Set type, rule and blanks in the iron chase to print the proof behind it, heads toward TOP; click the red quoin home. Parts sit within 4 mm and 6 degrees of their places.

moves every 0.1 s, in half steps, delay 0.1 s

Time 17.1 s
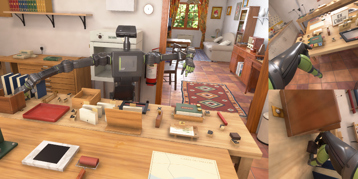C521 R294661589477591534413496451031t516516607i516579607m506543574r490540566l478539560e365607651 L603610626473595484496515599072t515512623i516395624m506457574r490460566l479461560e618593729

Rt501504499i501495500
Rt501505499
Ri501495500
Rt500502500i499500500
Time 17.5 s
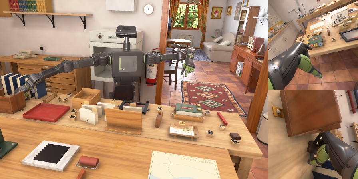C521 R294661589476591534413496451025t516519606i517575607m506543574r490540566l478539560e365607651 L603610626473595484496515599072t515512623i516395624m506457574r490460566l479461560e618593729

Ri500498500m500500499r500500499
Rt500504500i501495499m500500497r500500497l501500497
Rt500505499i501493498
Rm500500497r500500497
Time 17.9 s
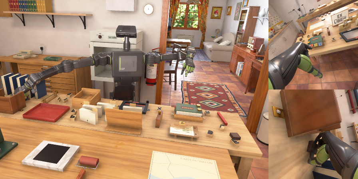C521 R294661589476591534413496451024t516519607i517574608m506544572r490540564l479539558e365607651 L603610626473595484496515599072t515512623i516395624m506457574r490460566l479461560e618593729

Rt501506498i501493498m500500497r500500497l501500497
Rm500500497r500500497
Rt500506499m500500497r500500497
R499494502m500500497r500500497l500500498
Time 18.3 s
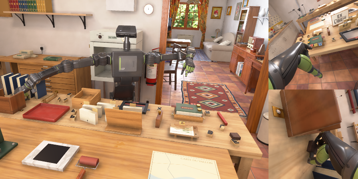C521 R294661589476591534413496451024t517520606i517574608m506544569r490540561l479539555e365607651 L603610626473595484496515599072t515512623i516395624m506457574r490460566l479461560e618593729

R499482502
R502466501m500500497r500501498l500501498
R508446502
R517428501
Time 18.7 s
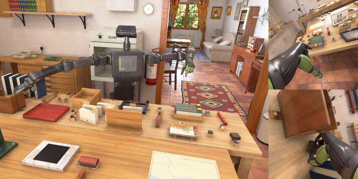C521 R294656589476591534413496452024t517520606i517574608m506544565r490540558l479540553e364605651 L603610626473595484496515599072t515512623i516395624m506457574r490460566l479461560e618593729

R532410502m500501498r500501499l500501499
R553406501e483470525
R575412500
R593424500500498500500r499501499l500501499
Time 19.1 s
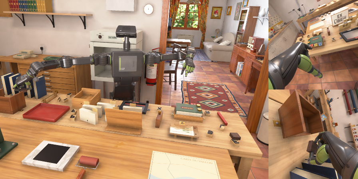C521 R303637589476591534413495452024t517520606i517574608m506545563r491541557l479541552e361600656 L603610626473595484496515599072t515512623i516395624m506457574r490460566l479461560e618594729

R607438498496488503500
R614452499493478505500
R618470499491472505500r500502499
R619484497489470504500
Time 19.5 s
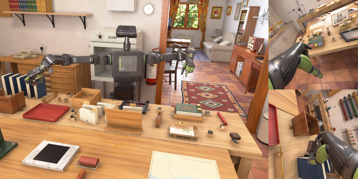C521 R326625588469592526419490442024t517520606i517574608m506545563r490542556l478542551e358597664 L603610626473595484496515599072t515512623i516395624m506457574r490460566l479461560e618594729

R624494495489466504500
R624500495488464501500
R622504494489462499500
R622506494489462499500
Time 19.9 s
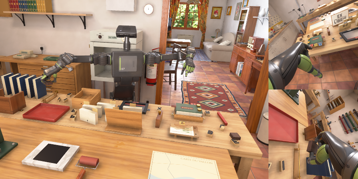C521 R352624586462592509437481424024t517520606i517574608m506545563r490543556l478542551e356596670 L603610626473595484496515599072t515512623i516395624m506457574r490460566l479461560e618594729

R622506494490460497500
R621504493491460496500
R621504493492460494500
R620504495492460494500
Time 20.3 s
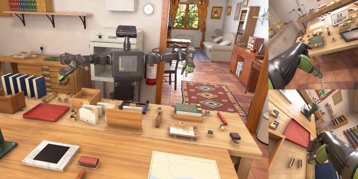C521 R379625584464593490462476411024t517520606i517574608m506545563r490543556l478542551e356596670 L603610626473595484496515599072t515512623i516395624m506457574r490460566l479461560e618594729

R618504494494460495500
R616504493496462494500e511506459
R616502493496464494500e517504450
R614502493498466495500e520508443
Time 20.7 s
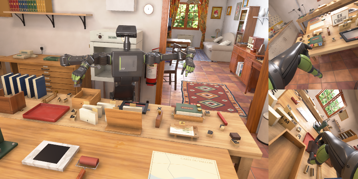C521 R406625582473593477488473405024t517520606i517574608m506545563r490543556l478542551e359598663 L603610626473595484496515599072t515512623i516395624m506457574r490460566l479461560e618593729

R616504493501466494500e531512435
R616502493503468495500e542510427
R614500493504472497500e549508421
R608502492504476497500e557508423
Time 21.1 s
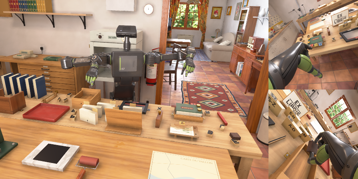C521 R432626580482594472511473404024t517520606i517574608m506545563r490543556l478542551e365600648 L603610626473595484496516599072t515512623i516395624m506457574r490460566l479461560e618593729

R593502496505482498500
R577500497504488500500
R555500497503492499500
R534498499501494498500
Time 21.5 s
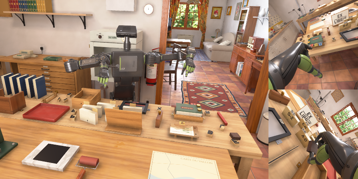C521 R452627579486595473523477406024t517520606i517574608m506545563r490543556l478542551e378602633 L603611626473595484496515599072t515512623i516395624m506457574r490460566l479461560e618593729

R515498501
hold
hold
hold
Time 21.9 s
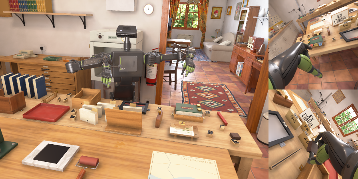C521 R456627579487595473525477406024t517520606i517574608m506545563r490543556l478542551e381602629 L603611626473595484496515599072t515512623i516395624m506457574r490460566l479461560e618593729

R497498501
hold
R495498502
hold
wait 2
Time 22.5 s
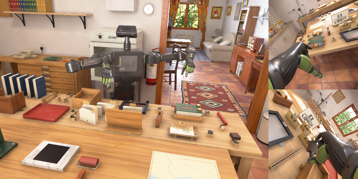C521 R455627579487595473525477406024t517520606i517574608m506545563r490543556l478542551e381602630 L603611626473595484496515599072t515512623i516395624m506457574r490460566l479461560e618593729

B501502497
B504509489
B509519478
B515529466
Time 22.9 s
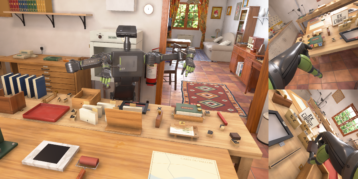C521 R454627579487595473523477406024t517520606i517574608m506545563r490543556l478542551e381602631 L603610624473595484497516599072t515512623i516395624m506457574r490460566l479461560e620593727

B519537456
B523544448
R501500498502500501500 B526550441
B529554436
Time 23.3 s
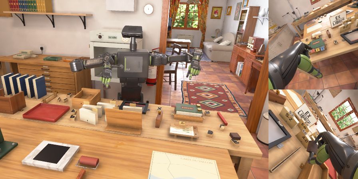C521 R455627579484595475511476403024t517520606i517574608m506545563r490543556l478542551e389602639 L608610604471595488510516598072t515512623i516395624m506457574r490460566l479461560e638593704

B530556433
R499500497 B530556432
B530555433
B529552436
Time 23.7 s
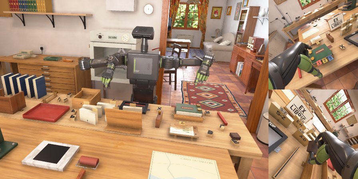C521 R456627578479595480491477403024t517520606i517574608m506545563r490543556l478542551e403602651 L611611571469595494530516594072t515512623i516395624m506457574r490460566l479461560e660593663

B526548442
B522543449
B519536457
B514527467
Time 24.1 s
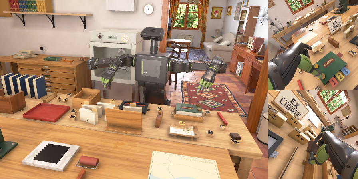C521 R455627576475596484473477406024t517520606i517574608m506545563r490543556l478542551e417602659 L606611542468595500547515587072t515512623i516395624m506457574r490460566l479461560e672593623

B509518478
B504509489
hold
hold
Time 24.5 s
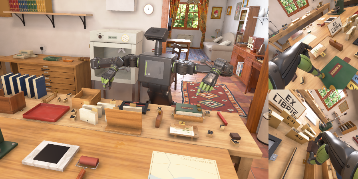C521 R455627576474596486467477408024t517520606i517574608m506545563r490543556l478542551e423602662 L603611530468595503553515583072t515512623i516395624m506457574r490460566l479461560e674593607

hold
hold
hold
L500500500
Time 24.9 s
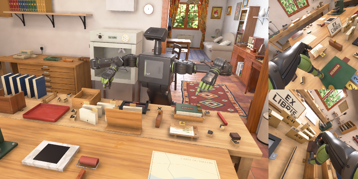C521 R455627577474596486467477408024t517520606i517574608m506545563r490543556l478542551e423602661 L603610531468595502553515583072t515512623i516395624m506457574r490460566l479461560e674593607

hold
hold
R510496503499500502500
R526496501
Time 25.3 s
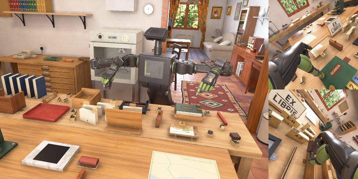C521 R455627576474596486467477408024t517520606i517574608m506545563r490543556l478542551e423602661 L603611531468595503553515583072t515512623i516395624m506457574r490460566l479461560e674593607

R543510498500500504500
R555526495503502508500
R570544493508502511500t498506499
R579556493515504511500
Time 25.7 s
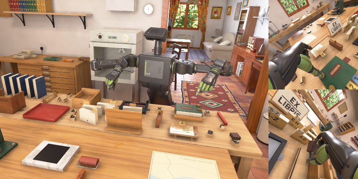C521 R464630576471595486467477409024t517520606i517574608m506545563r490543556l478542551e426604652 L603611531468595502553515583072t515512623i516395624m506457574r490460566l479461560e674593607

R579560491518506509500e555516404
R579558493522506506500e565494407
R569550495520506505500e560476420
R555540497516504503500e548470441
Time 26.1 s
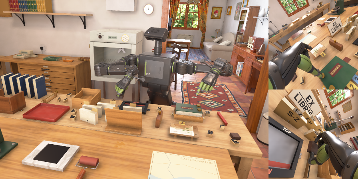C521 R481643574464593500465486407024t515520607i517573608m506545563r490543556l478542551e438606631 L603611531469595503553515583072t515512623i516395624m506457574r490460566l479461560e674593607

R538528498513504500500e538470458
R524518500t501506499e525478475
R511508501503500499500e512488488
hold
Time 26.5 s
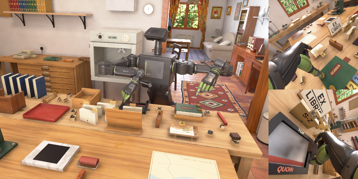C521 R491650574462592510462495407024t515520607i517573608m506545563r490543556l478542551e446600621 L603611531468595502553515583072t515512623i516395624m506457574r490460566l479461560e674594607

hold
R500498504
R501500503 L502496501t500495501i500505501
R501512494497498496500e497494501 L508490493499498502500t500488501i500511501
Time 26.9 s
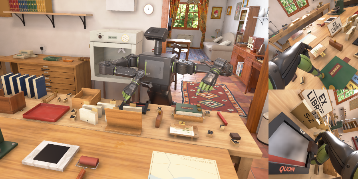C521 R491650574462592510463495407024t515520607i517573608m506545563r490543556l478542551e447600620 L603611531468595503553515583071t515512623i516395624m506457574r490460566l479461560e674593607

R500524487496496494500e500486500 L516484481496494503500t500488501i500513501
R495526482497498496500 L529494463495488502500t500489498i499513494
R493522483 L541512446494482504500t500490493i500513487
R494520488496500500500 L552536434494476504500t500487485i500512483
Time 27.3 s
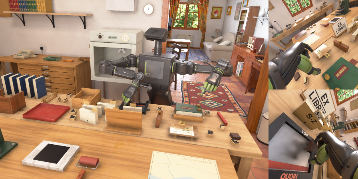C521 R491655570464593508464494407024t515520607i517573608m506545563r490543556l478542551e447599621 L608610524467594498547518586048t515497623i515412622m506457574r490460566l479461560e674594606

R495514496493500501500 L557552427494468504500t501488491i500503498r500500499
R494508499493500501500 L558560426496464503500t500493497i500504500m500500498r500500498l500500498
R490504502493500501500 L561564423500464500500t500498494i500501496m501500500r501500500l501500500
R493502501t502506499 L559566422505464498500t499499496i500503496m501500500r501500500
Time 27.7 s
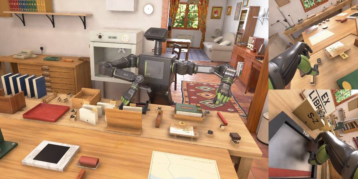C521 R490659568464593504464490407024t515520607i517573608m506545563r490543556l478542551e446601621 L621622507466593488525522594031t516485614i515421614m506457573r490460565l478461559e674594605

R498502499 L559568419508464497500t500497496i501503498m500500498r500500498l500500499
L558564421511468496500t500502501i500499500m499500501r499500500l500500501
L556560425515472496500t500499500i500502498m499500500r499500500l500500499
L549554435514478498500t500501499i499498500m500500502l500500501
